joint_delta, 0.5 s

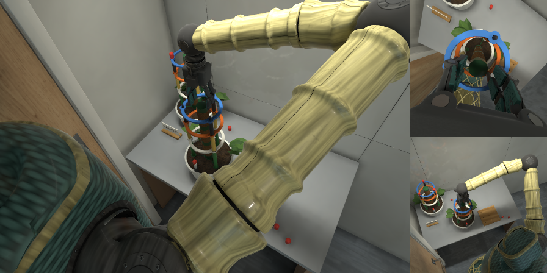R joints 114 32 65 115 -76 -71 79, 636 -30 447, 0 0 -100, -3 -100 0, 58. Torso joints 807. Base. Camera 37 -346 1051, 56 30 -77, 37 -93 -10

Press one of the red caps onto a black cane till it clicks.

R541585510563520462404500 B500500500
